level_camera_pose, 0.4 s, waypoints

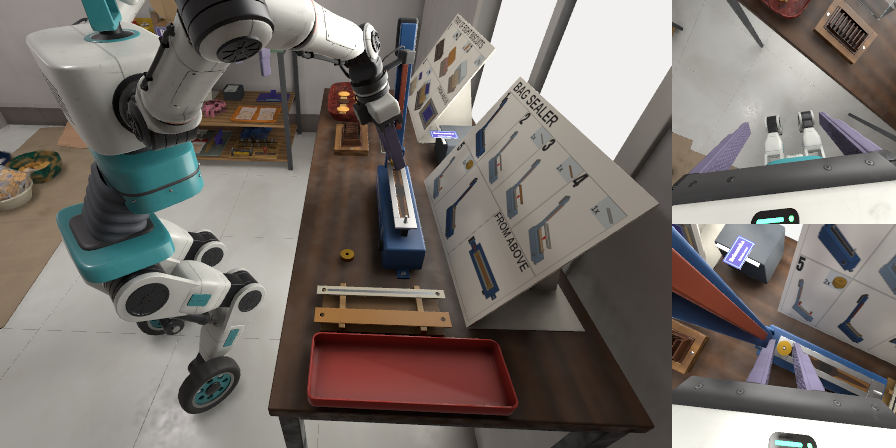R 137 405 683, 38 92 9, 26 -1 -96, 32. L -224 294 977, 0 100 0, 67 0 -74, 128. Base. Camera 504, 1 66 75, 100 -1 0
R534601421538592509526499404032 L444573494500600500567500426128 B500500500

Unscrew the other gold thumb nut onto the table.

R535601421538592508520500402033 L444574494
